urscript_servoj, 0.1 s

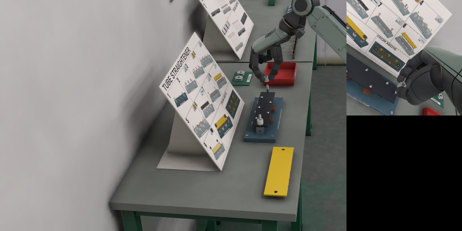R joints 22 5 121 19 -93 -25, 545 -100 965, 1 0 -100, 99 17 1, 8, tips 20 43 148, 31 70 149, 8 70 149, -13 50 69. Torso joints 713. Base. Camera 36 1573 1749, 41 -79 -46, -91 -41 -11
servoj([0.3837, 0.0892, 2.1055, 0.3242, -1.6170, -0.4422])
rq_move(238)
set_thumb([0.020, 0.043, 0.148])
set_index([0.031, 0.070, 0.149])
set_middle([0.008, 0.070, 0.149])
set_ring([-0.013, 0.050, 0.069])
set_torso([0.713])
set_base([0.000, 0.000, 0.0000])

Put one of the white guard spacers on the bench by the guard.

servoj([0.3173, 0.0684, 2.1440, 0.2884, -1.6215, -0.3849])
rq_move(255)
set_thumb([0.019, 0.049, 0.147])
set_index([0.030, 0.066, 0.148])
set_middle([0.008, 0.067, 0.148])
set_ring([-0.014, 0.051, 0.068])
